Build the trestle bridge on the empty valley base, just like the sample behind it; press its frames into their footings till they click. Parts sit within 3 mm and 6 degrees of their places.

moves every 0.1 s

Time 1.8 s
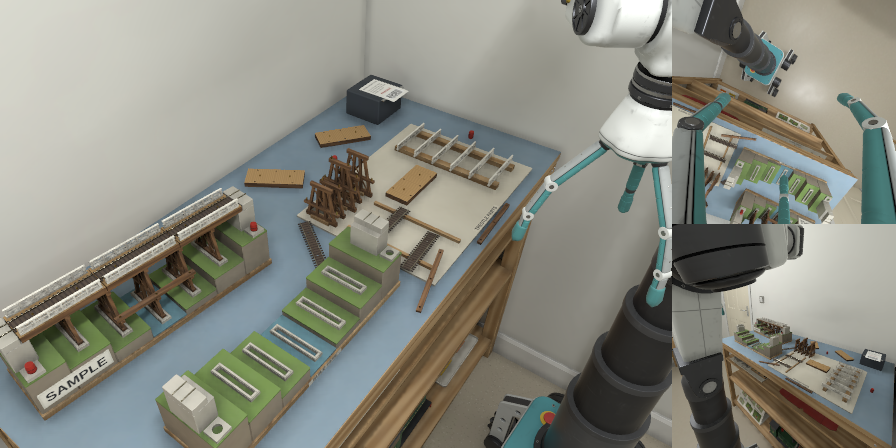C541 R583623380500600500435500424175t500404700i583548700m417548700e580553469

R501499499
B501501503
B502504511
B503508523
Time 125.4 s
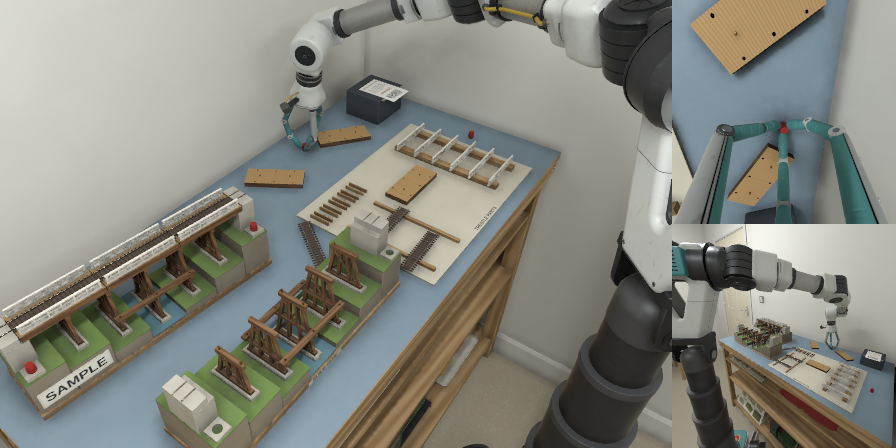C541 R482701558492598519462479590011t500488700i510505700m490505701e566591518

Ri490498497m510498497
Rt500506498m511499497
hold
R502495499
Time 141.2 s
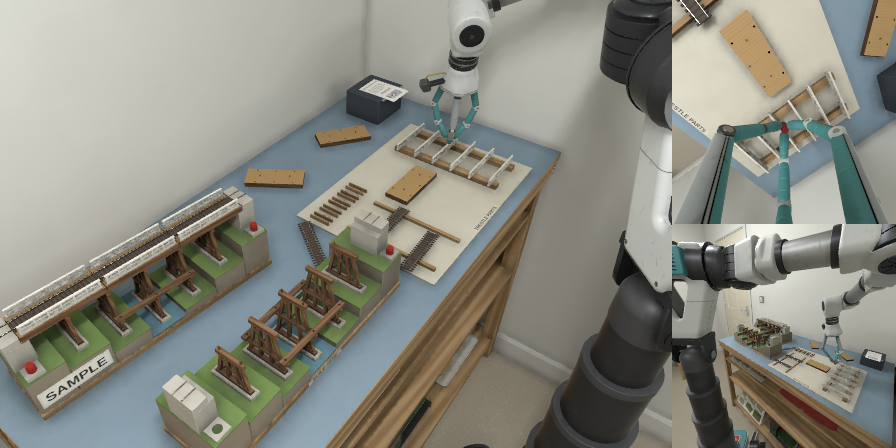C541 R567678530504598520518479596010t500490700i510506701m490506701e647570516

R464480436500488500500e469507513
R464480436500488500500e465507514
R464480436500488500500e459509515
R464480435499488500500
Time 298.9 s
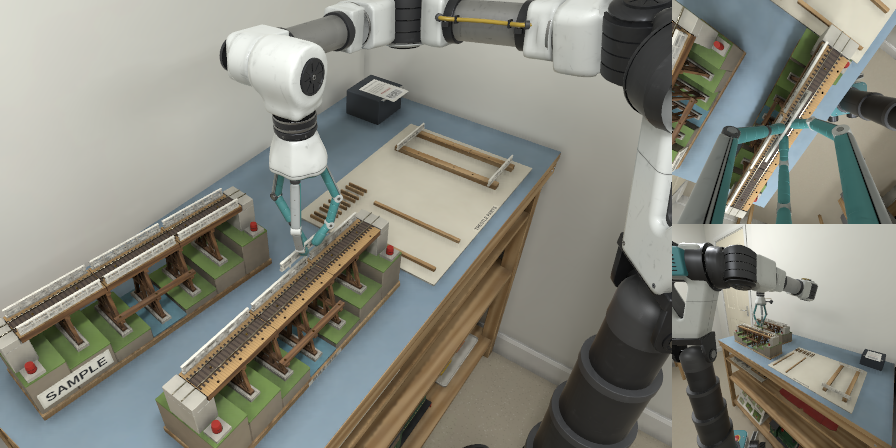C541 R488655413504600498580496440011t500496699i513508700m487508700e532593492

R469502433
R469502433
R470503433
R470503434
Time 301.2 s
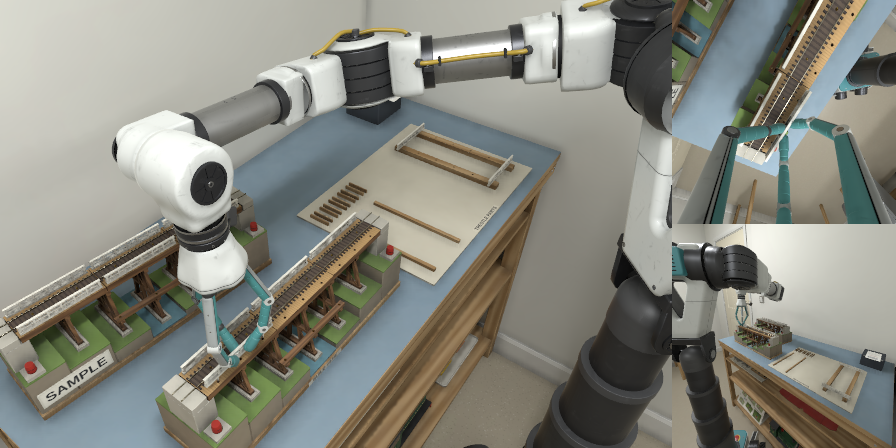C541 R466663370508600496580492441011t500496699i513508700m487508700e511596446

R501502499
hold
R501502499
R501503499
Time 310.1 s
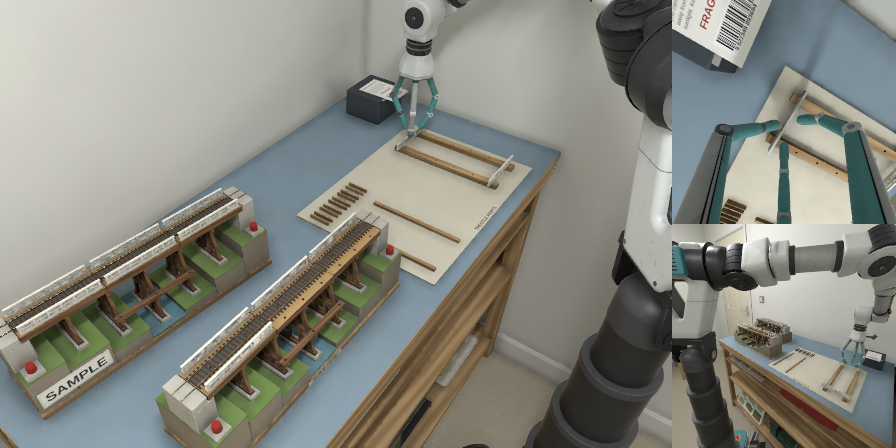C541 R550693565500600500579500439035t500486700i525515700m475515700e614569526

R501502498
R501504498
R500506499
R500506499
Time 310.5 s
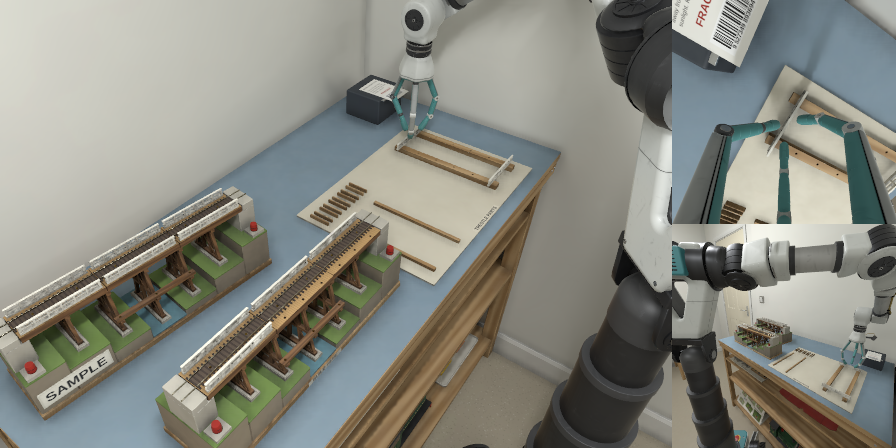C541 R550694565500600500579500439035t500486700i525515700m475515700e614569526

R500507499501500500500
R501506498
R501506498
R501505498
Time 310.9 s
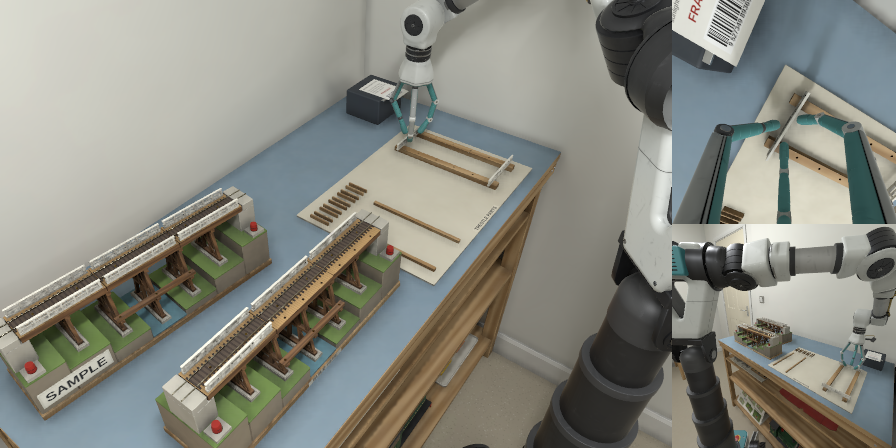C541 R550697565500600500579500439035t500486700i525515700m475515700e613570526

hold
hold
hold
hold
Rt500506499i495497501m504497501
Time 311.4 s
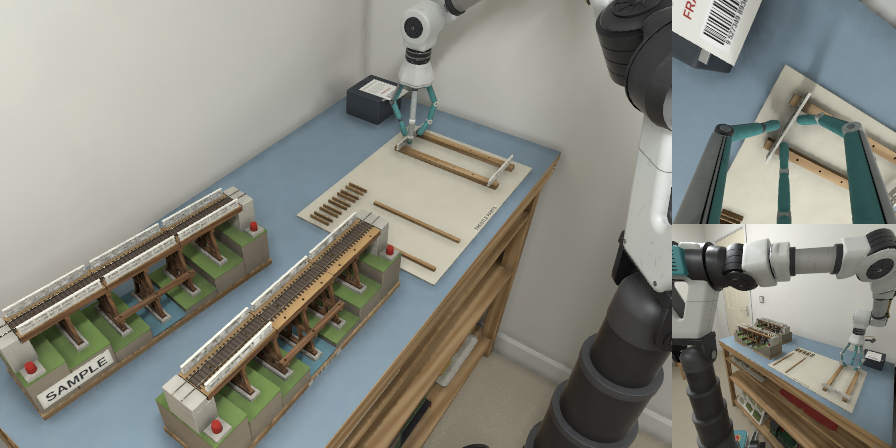C541 R550698565500600500579500439035t500487700i525515700m475515700e612570526

hold
Rt500506499i495497500m505497500
Rt500506499i494496499m506497499
Rt500506499i494496499m506497499
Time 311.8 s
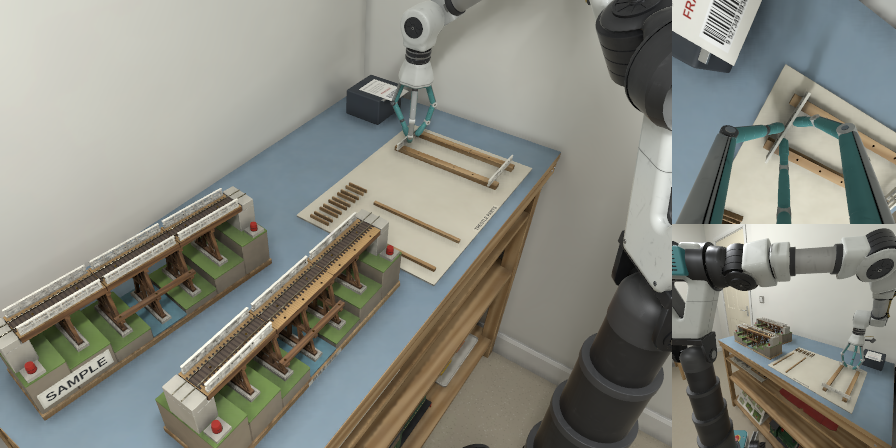C541 R550698565500600500579500439019t500495698i518510700m482511700e612570526

Ri494497499m505497499
Rt500505498i494497499m505497499
Rt500506498i494496499m504496500
Rt500508497i495495499
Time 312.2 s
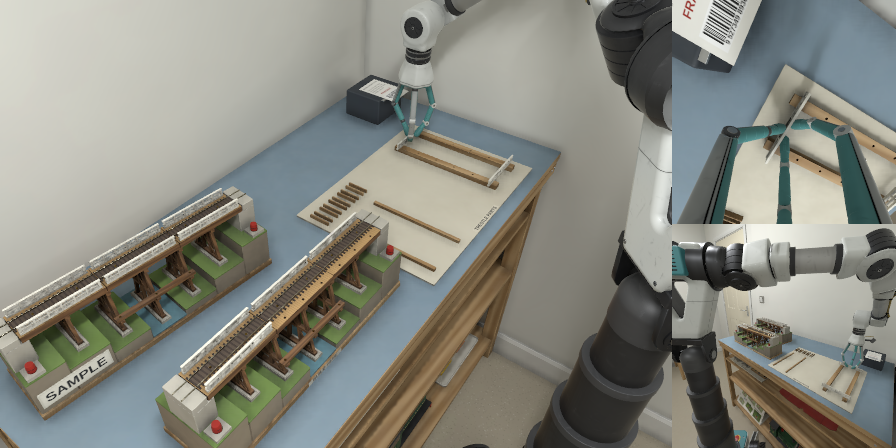C541 R550698565500600500579500439012t500497698i513510700m485510700e612570526

Rt500508497i496493499m503495500
Ri497492498m504493499
Ri497491498m504492498
hold
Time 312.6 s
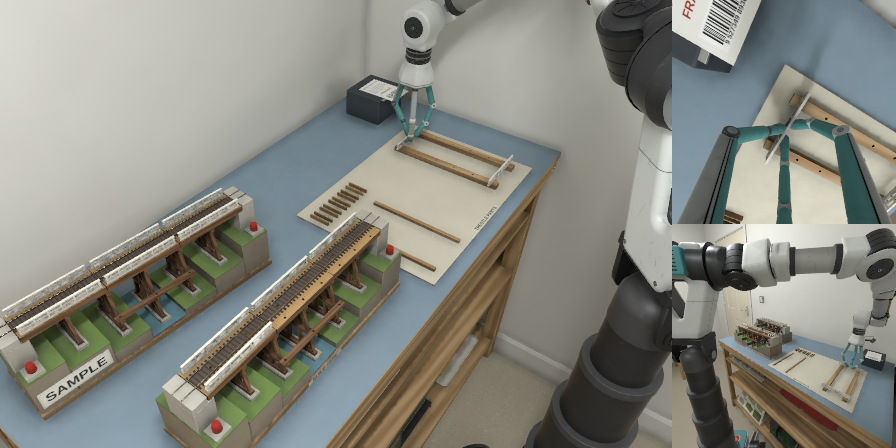C541 R550698565500600500579500439011t500497698i513509700m486509700e612570526

hold
R500493498
R500487498
R498478493
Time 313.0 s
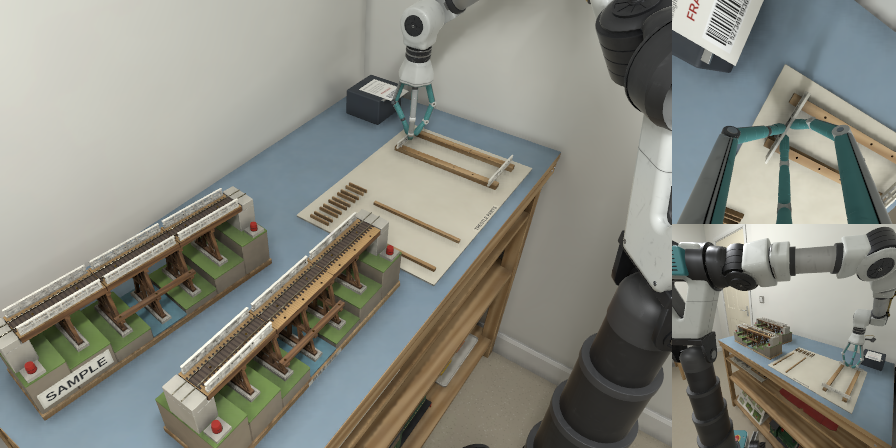C541 R550696565500600500579500439010t500497698i513508700m487508700e613570526

R496472487e509496499
R492471473
R487472460
R482475447
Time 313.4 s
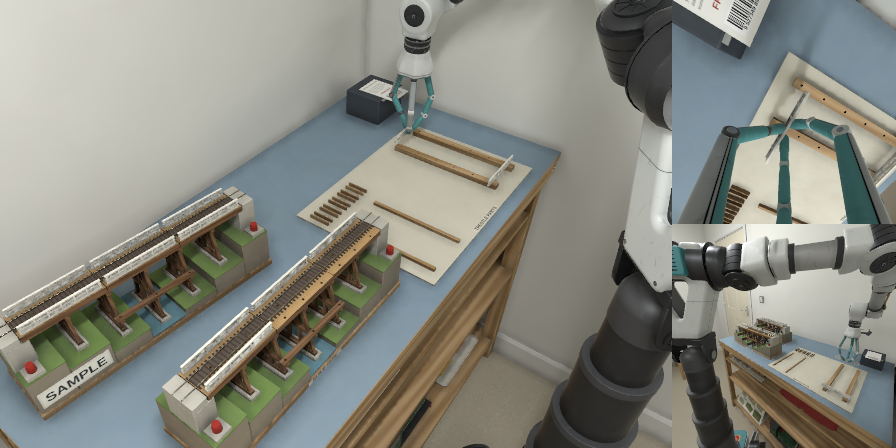C541 R547688556500600501579501439010t500497698i513508700m487508700e617567525

R478477439
R476479434499500499500
R475479431e494501501
R475479430e490505502
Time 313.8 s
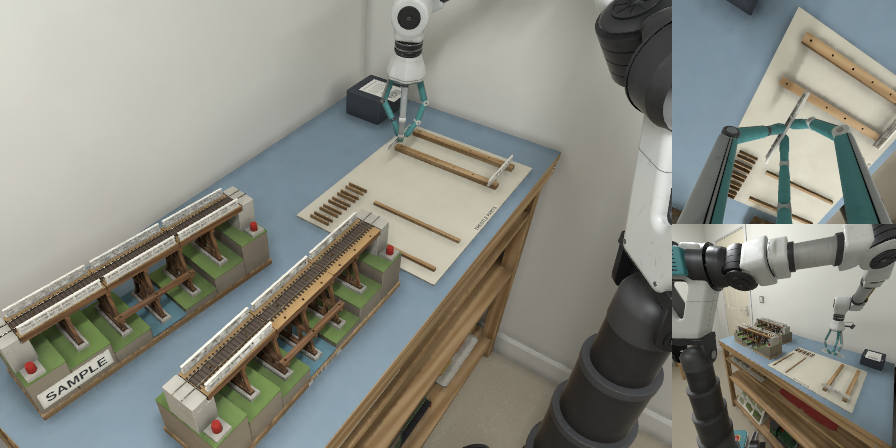C541 R539681536500600500579500439010t500497698i513508700m487508700e617564525

R475479430e487507502
R475479431499500499500e482508503
R476480431e478510503
R475480431e476514504
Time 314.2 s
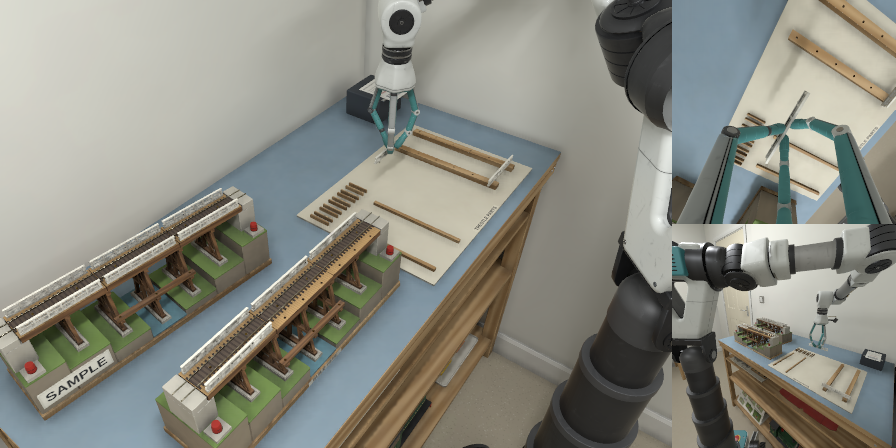C541 R531675515501600500579499439010t500497698i513508700m487508700e613566525

R476480431
R476480431499500499500
R476480431
R475479430
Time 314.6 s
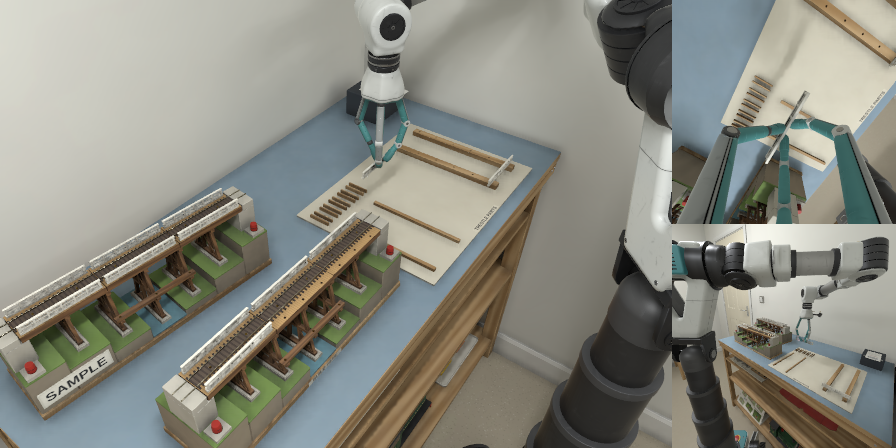C541 R523669493502600499579498439010t500497698i513508700m487508700e603571526

R475479430499500499500
R476479430
R476480431
R476480431
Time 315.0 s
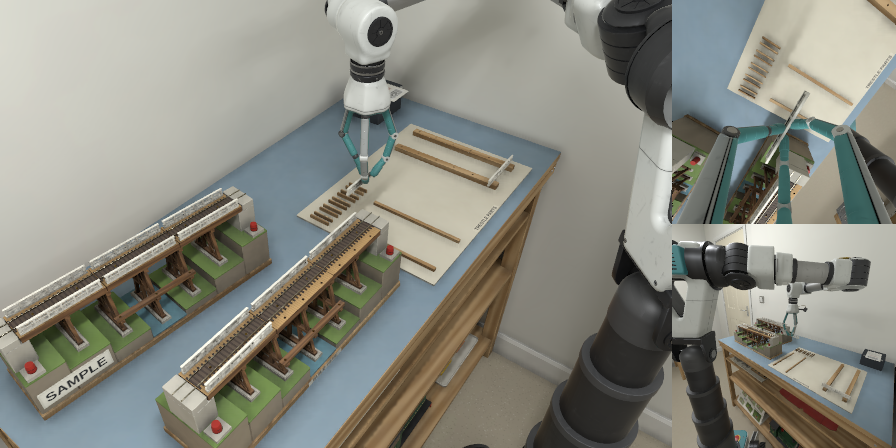C541 R515663471502600498579497439010t500497698i513508700m487508700e586579525

R476480431
R476480430499500499500
R476482430
R476486430
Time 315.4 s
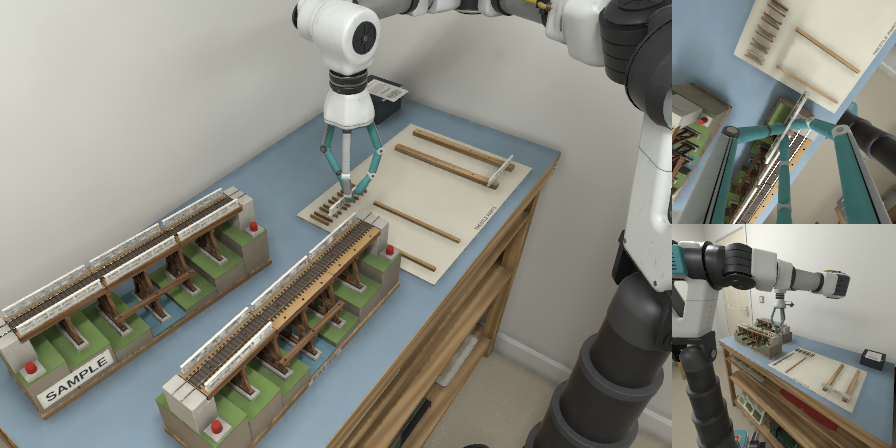C541 R507657450503600498579496439010t500497698i513508700m487508700e566588518

R476491429
R476495429e441515460
R476499428
R476501429
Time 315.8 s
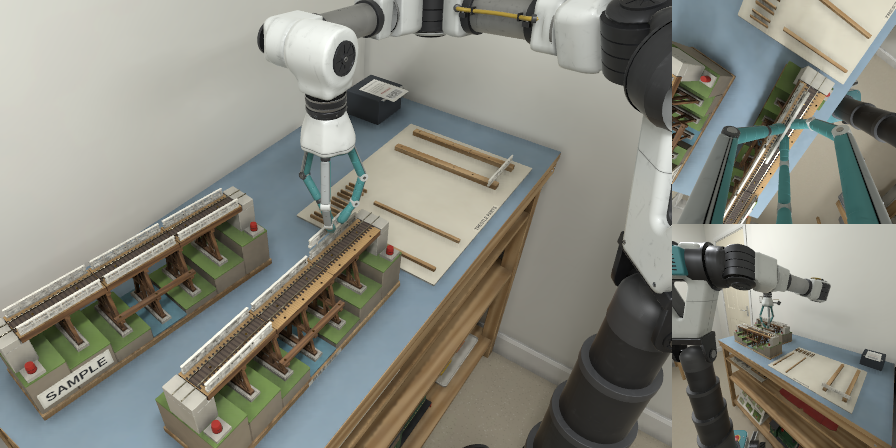C541 R498656428504600498579496439010t500497698i513508700m487508700e545593505

R476502430
R478502434499500500500
R480503439
R484505449
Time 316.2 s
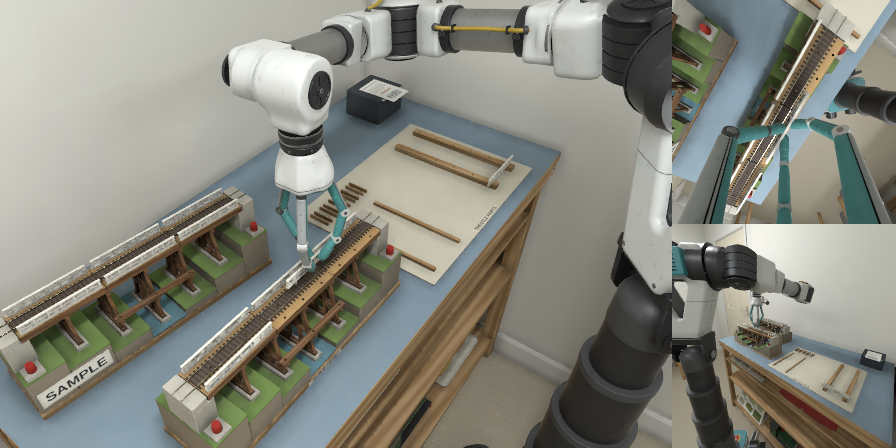C541 R491657407505600497579495439010t500497698i513508700m487508700e530597488

R487507458
R491509472
R496510484
R499509493
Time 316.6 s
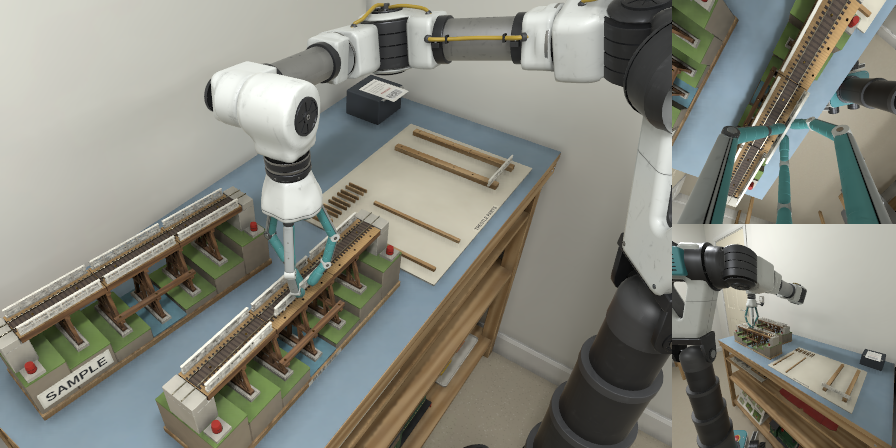C541 R487660398504600497579495439010t500497698i513508700m487508700e524599479

hold
hold
hold
hold
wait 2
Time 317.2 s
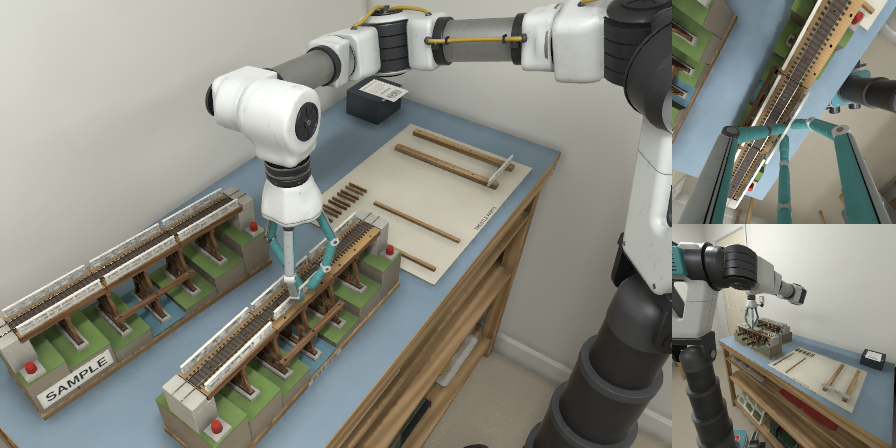C541 R487662398504600497579495439010t500497698i513508700m487508700e524600479

R502499499
R502499500
hold
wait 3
R501500499500501499500
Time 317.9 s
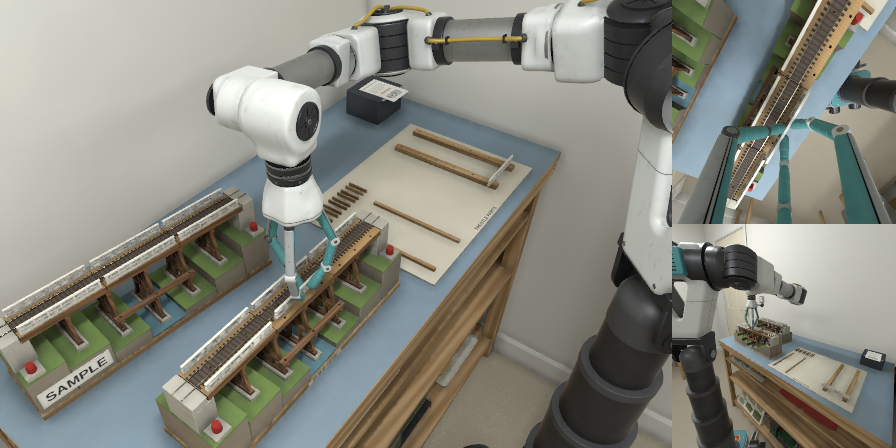C541 R488662398504600497579495439010t500497698i513508700m487508700e524600479

R500502499499502496500
R500503499499502495500
R500503499
R501502499
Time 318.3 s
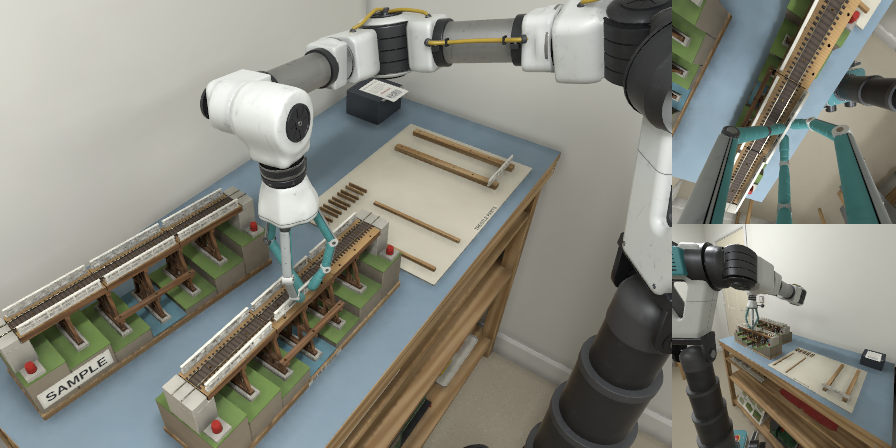C541 R487663398508600496578491438010t500497698i513508700m487508700e524601478

R502501499
R502501499
R501501499
R501502499
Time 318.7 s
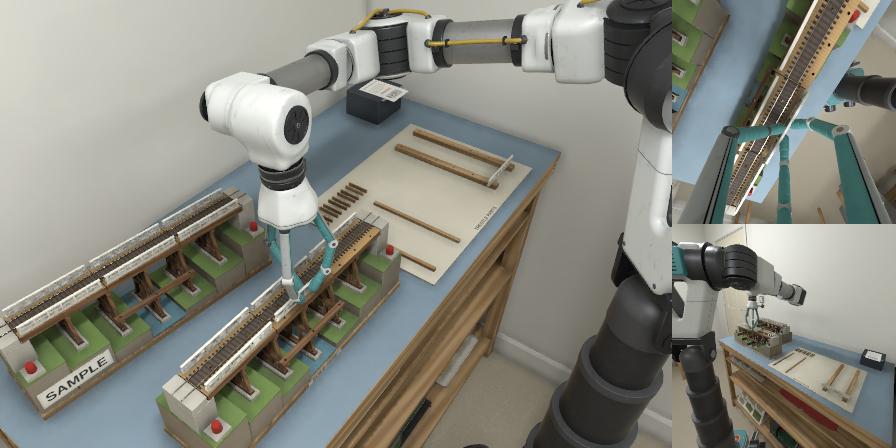C541 R488663398509600496578491438010t500497698i513508700m487508700e524601478

R501504499
R501504499
R501504499
hold
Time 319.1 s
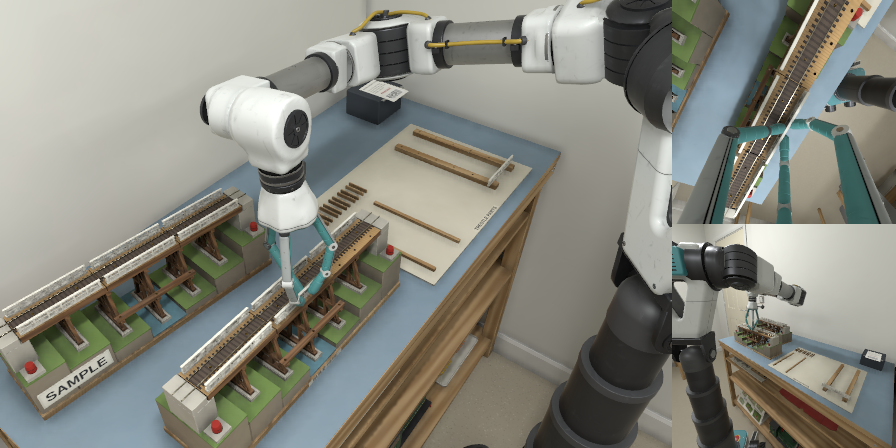C541 R488665398509600495578490438010t500497698i513508700m487508700e524602478

hold
R502500499
hold
hold
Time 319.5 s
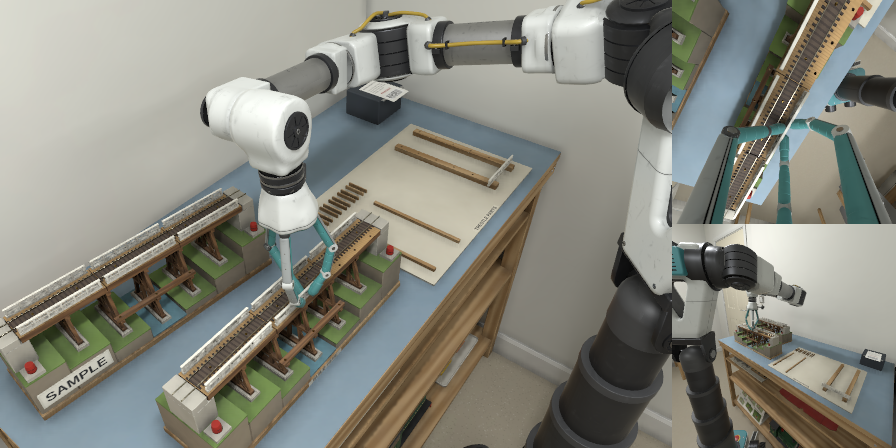C541 R488665398509600495578491438010t500497698i513508700m487508700e524602478

R501499499
Rt500495500i504502499m496502499
Rt500497499i503502499m497502499
Rt500497499i503502499m497502499
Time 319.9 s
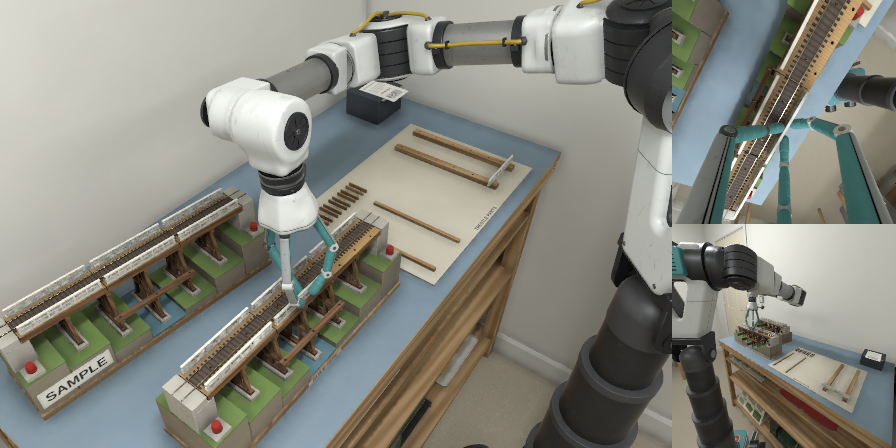C541 R488665398509600496578491438016t500493698i515509699m485510699e524602478

Rt500495500i505503500m495503500
Rt500493502i506503501m494503501
Rt500495502i506503501m494503501
Ri506503500m495502500
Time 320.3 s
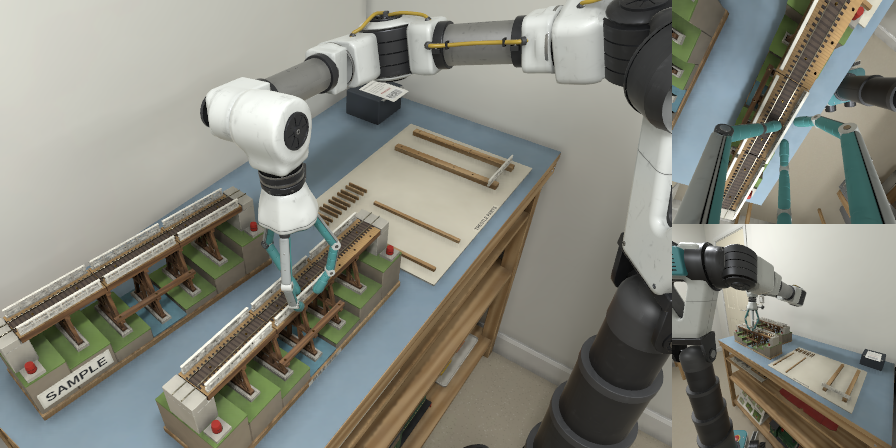C541 R488665398509600495578491438028t500488699i521512700m479513700e524602478

Rt500497502i504502500
Rt500496502
hold
Rt500494501
Rt500494501
hold
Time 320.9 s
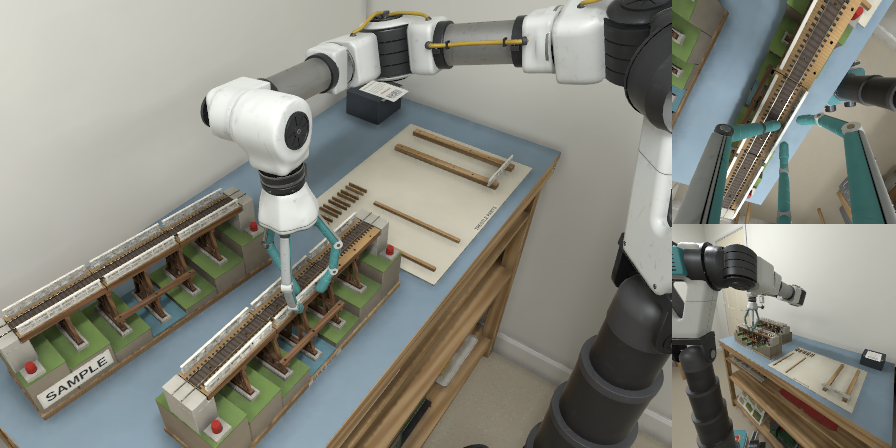C541 R488665398509600495578491438034t500487699i525514700m476514700e524602478

hold
R501492501
R503485503t500495501
R509481512
R518483522t500503499
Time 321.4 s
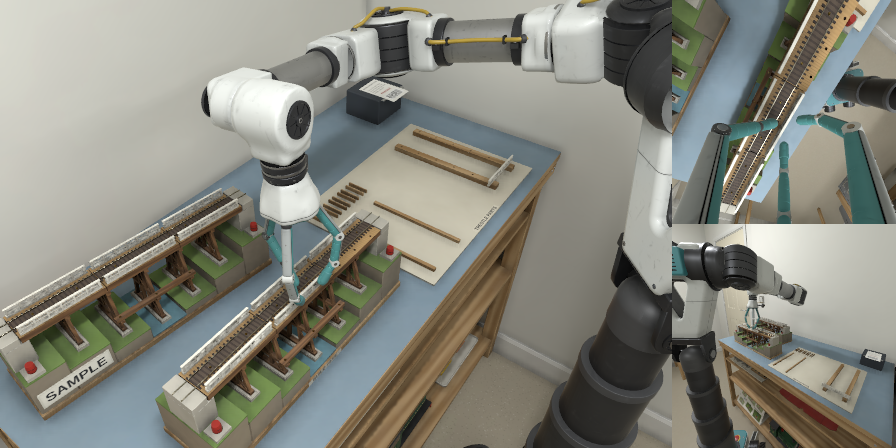C541 R489661400508600495578491438037t500482700i525514700m476514700e525601480

R527489535t500504499
R535495545t500504499
R540499553
R543501556500500500500
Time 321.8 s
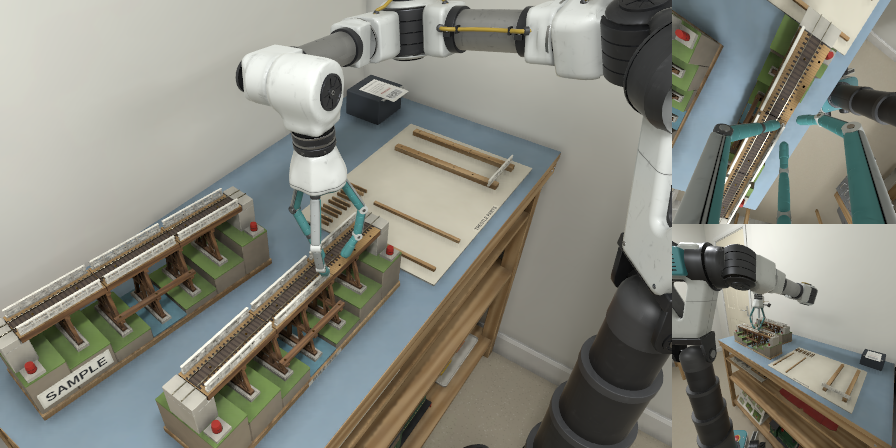C541 R499660414508600495578491438034t500486699i525514700m476514700e534599493

R544501558501499501500
R545501559
R546502559
R545502559501500500500
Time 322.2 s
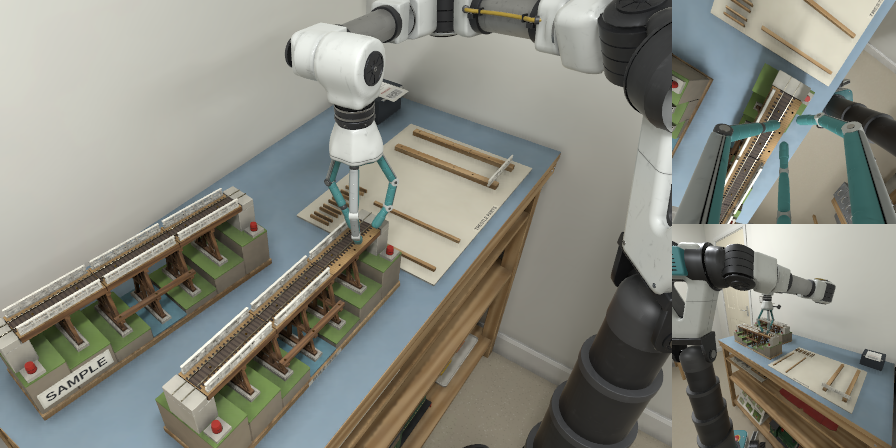C541 R513661433507600496578492438034t500486699i525514700m476514700e552595509

R545503559501500501500
R545505559
R545508558
R545511558501500501500
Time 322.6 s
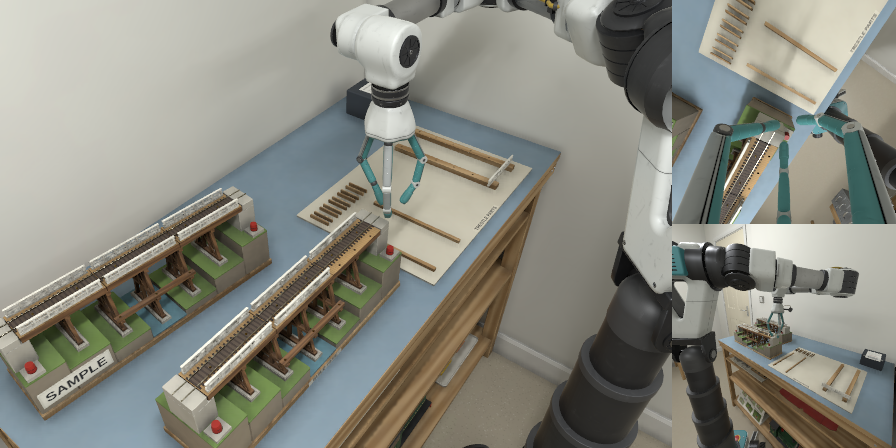C541 R527663452505600497578494438034t500486699i525514700m476514700e576586522

R544513557
R544515557
R544516557501499501500e578455504
R545517556
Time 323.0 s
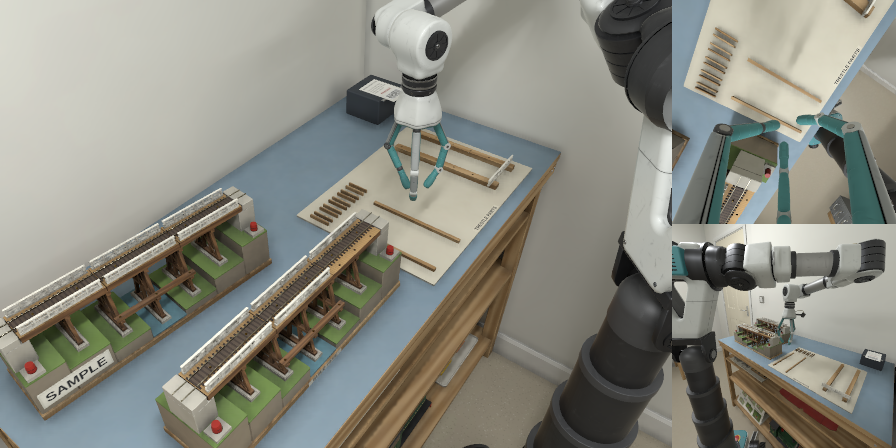C541 R540668471504600497579495439034t500486699i525514700m476514700e600572526

R547517555
R549517553501500501500
R551517551
R553517549501500502500e558465481
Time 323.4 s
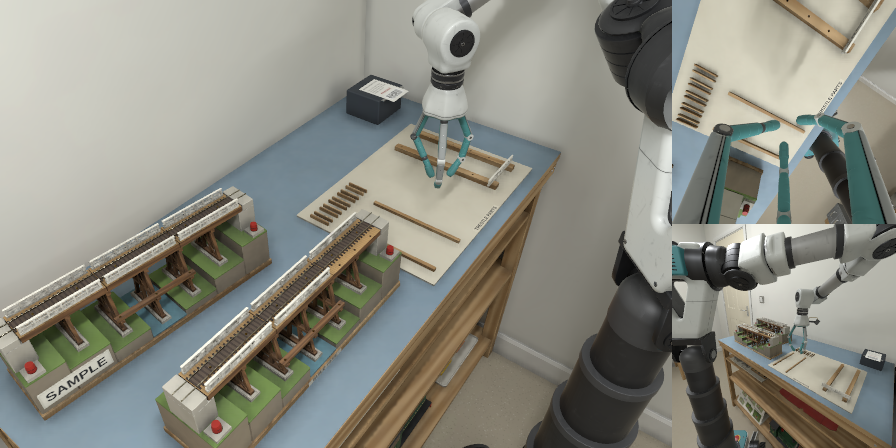C541 R556674488503600498579496439034t500486699i525514700m476514700e621559523

R555516548e553469479
R556517547501500502500e549474478
R556517547e543478478
R555517547501500501500e539484479
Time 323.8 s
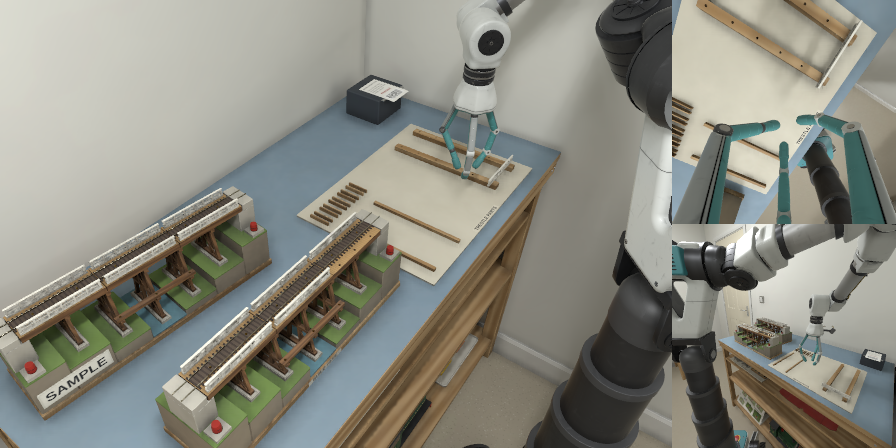C541 R573680503501600498579498439034t500486699i525514700m476514700e637550516

R555517546501500501500e535489481
R553517546e532495483
R550516543501500501500e528500486
R546516539e525505488
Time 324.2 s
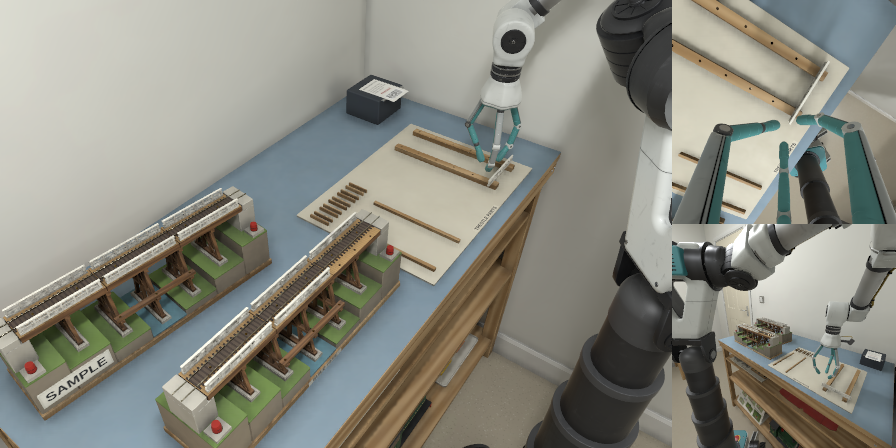C541 R590686518500600499579499439034t500486699i525514700m476514700e648546510

R539515533e520509492
R531515526e514512496
R520514517e508512500
R511513509e501512504
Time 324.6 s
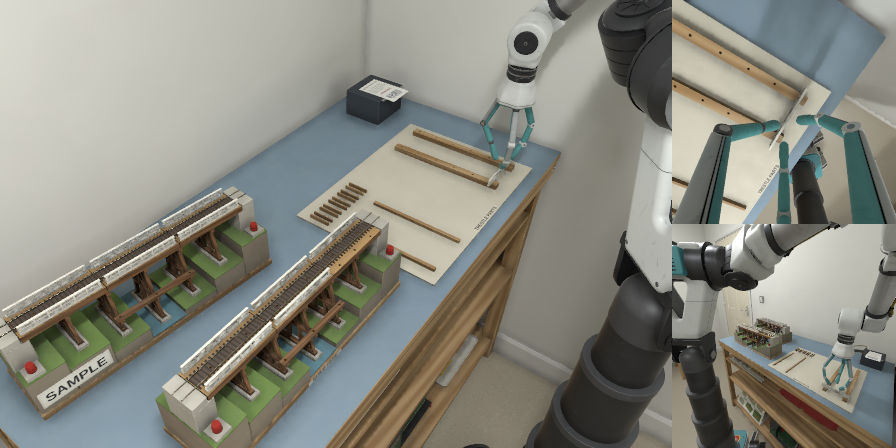C541 R600691526500600499579500439034t500486699i525514700m476514700e654548508

R504509503e498510505
hold
R499501499501500500500
hold
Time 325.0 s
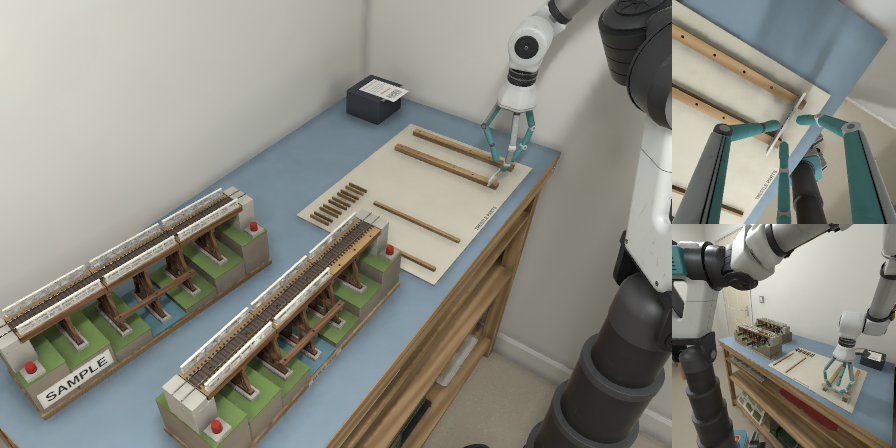C541 R600693527500600499579500439034t500486699i525514700m476514700e654550508

hold
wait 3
R498499498
R497499498
hold
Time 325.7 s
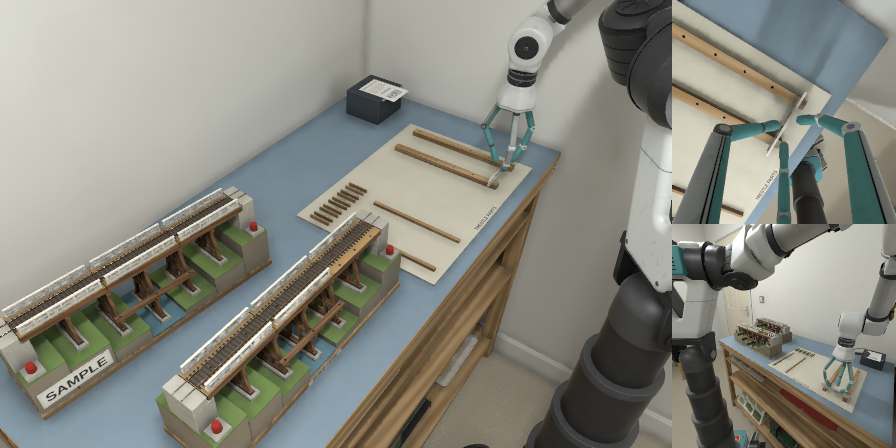C541 R600693527500600500579500439034t500486699i525514700m476514700e653550509

hold
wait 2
R499501499
R499504499
R499506498
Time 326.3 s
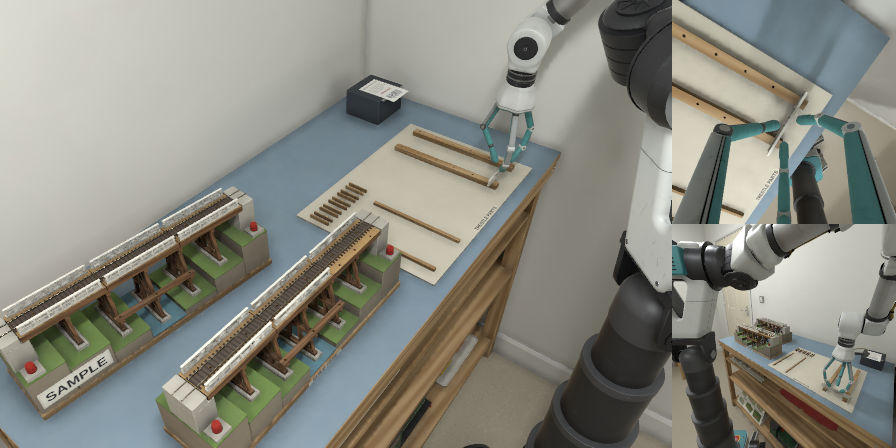C541 R600693527500600500579500439034t500486699i525514700m476514700e653550509

R499507498
R499506498
R498506498
R498506499
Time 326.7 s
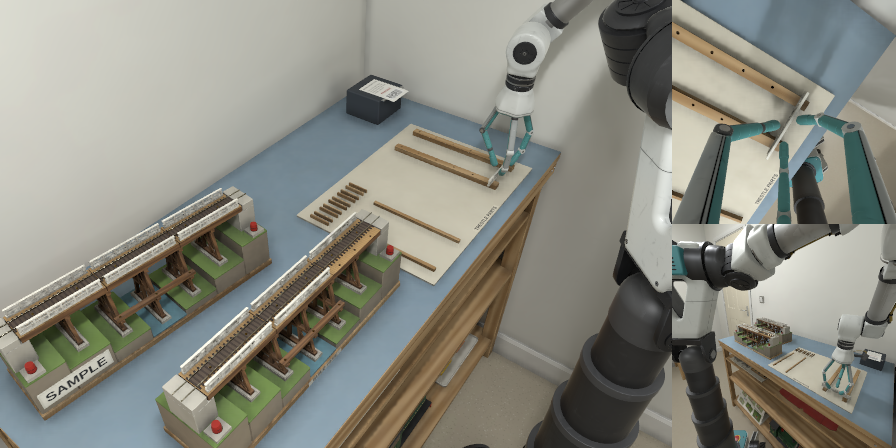C541 R600696527500600500579500439034t500486699i525514700m476514700e652551510

R498506499
R499505499501499500500
hold
hold
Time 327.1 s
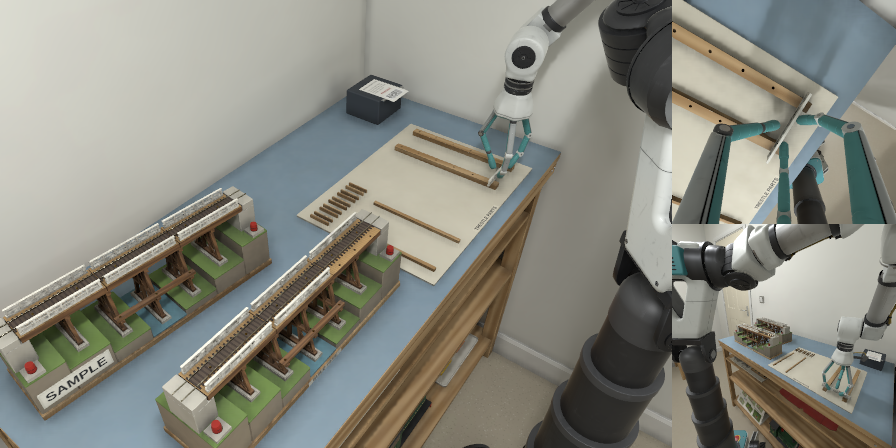C541 R599698527500600500580500439034t500486699i525514700m476514700e650552511

hold
hold
Rt500505500i496498501m504498501
hold
Rt500506499i495497500m504498500
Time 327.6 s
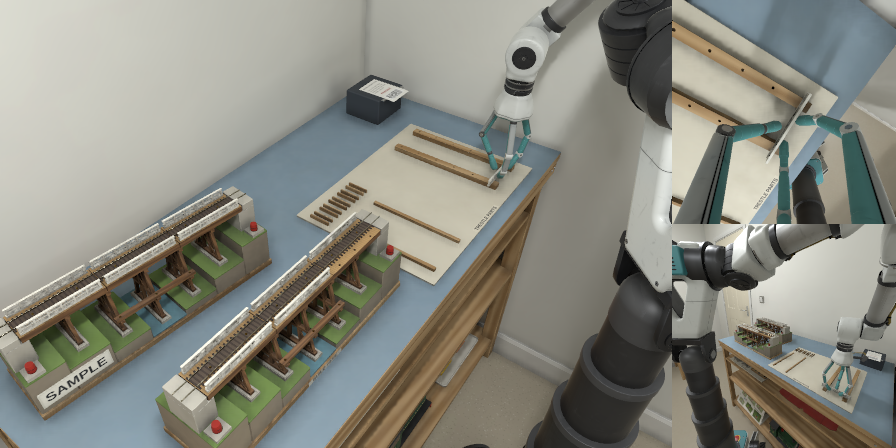C541 R599698527500600500580500440028t500490699i522513700m478513700e650552511

Rt500506499i494497500m506497500
Rt500506498i494497499m506497499
Rt500505499i494497499m505497499
Rt500504499i495496499m504497499
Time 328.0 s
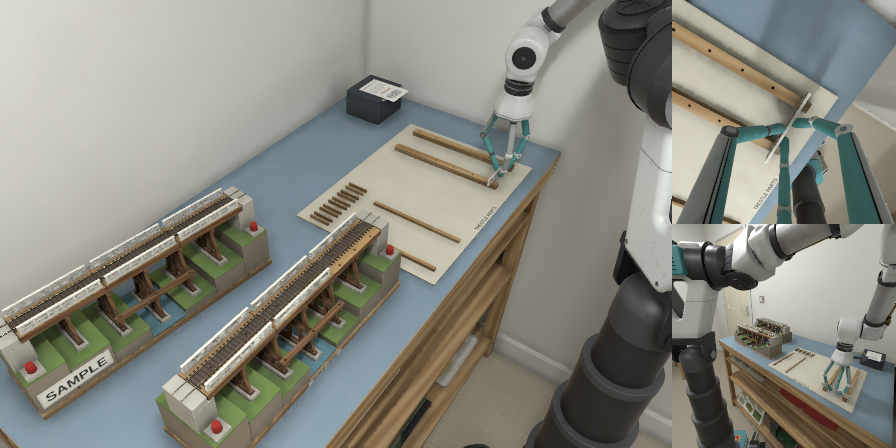C541 R599698527500600500580500440015t500496698i516510700m484510700e650552511

Rt500506499i495495499m505496499
Ri496494499m504495500
Rt500507498i496493498m503494500
Rt500507497i496492498m502493500
